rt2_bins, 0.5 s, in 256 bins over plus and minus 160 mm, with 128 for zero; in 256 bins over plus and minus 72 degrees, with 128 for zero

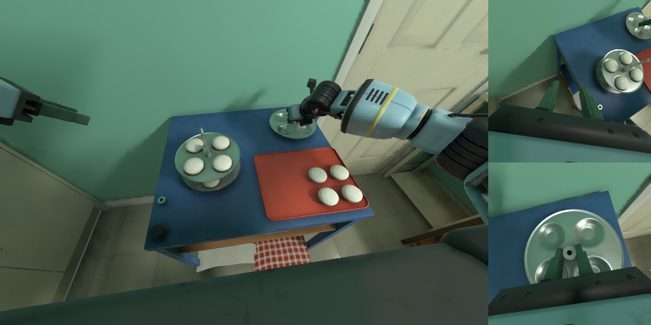R 714 -278 831, 60 2 -80, 4 -100 1, 23. L 548 318 1030, 48 -36 -80, -60 -80 0, 40. Base. Camera 206 -10 1249, 60 -8 -79, -13 -99 0

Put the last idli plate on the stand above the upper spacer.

0 122 141 162 128 128 133 255 128 128 128 128 128 128 163 128 128 128
